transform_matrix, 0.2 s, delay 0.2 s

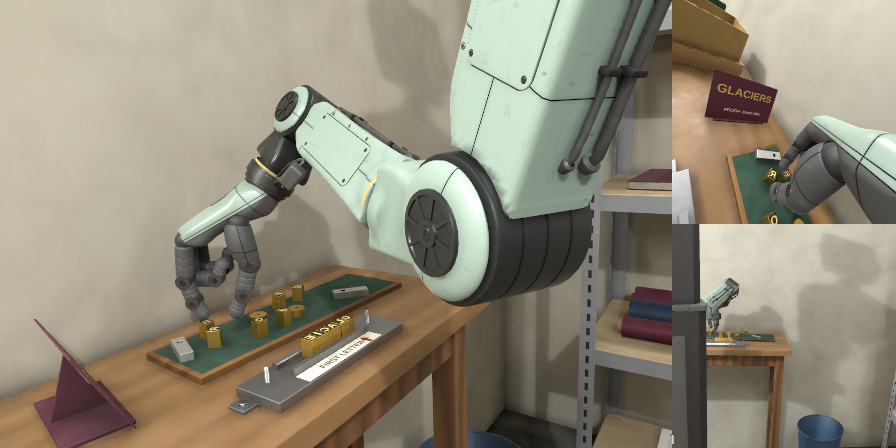R 545 -277 62, 3 2 -100, 94 34 4, 11, tips 19 35 148, 21 78 150, 8 52 90, -13 48 79. Base. Camera 153 254 285, 38 -91 -19, -93 -37 -6
matrix: -0.338 0.940 0.031 0.545 0.941 0.338 0.017 -0.277 0.005 0.035 -0.999 0.062; gripper: 0.011; thumb: 0.019 0.035 0.148; index: 0.021 0.078 0.150; middle: 0.008 0.052 0.090; ring: -0.013 0.048 0.079
base: 0.000 0.000 0.000

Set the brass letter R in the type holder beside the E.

matrix: -0.338 0.941 0.031 0.552 0.941 0.338 0.016 -0.269 0.005 0.035 -0.999 0.039; gripper: 0.007; thumb: 0.019 0.039 0.148; index: 0.021 0.073 0.150; ring: -0.013 0.048 0.080
